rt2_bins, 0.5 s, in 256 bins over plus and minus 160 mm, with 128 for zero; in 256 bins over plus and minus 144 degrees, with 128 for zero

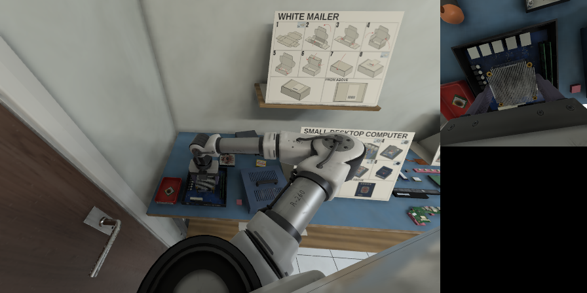R 608 -63 48, 0 -1 -100, -35 -94 1, 86. Base. Head -16 45. Camera 248 -23 621, 68 -20 -71, -28 -96 0

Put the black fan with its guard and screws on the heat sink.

0 128 128 136 128 128 128 22 128 128 128 128 128
